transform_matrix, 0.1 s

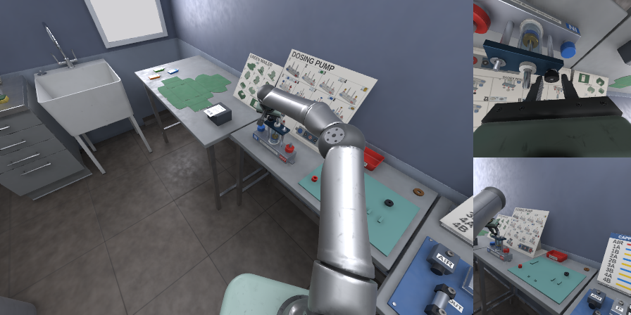R 809 199 170, 57 -10 -82, 17 99 0, 37. Base. Camera 9 170 729, 65 17 -74, 25 -97 0
matrix: -0.806 0.167 0.568 0.809 0.137 0.986 -0.096 0.199 -0.576 0.000 -0.817 0.170; gripper: 0.037
base: 0.000 0.000 0.000

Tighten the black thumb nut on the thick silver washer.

matrix: -0.817 0.007 0.576 0.809 0.005 1.000 -0.004 0.198 -0.577 0.000 -0.817 0.171; gripper: 0.000
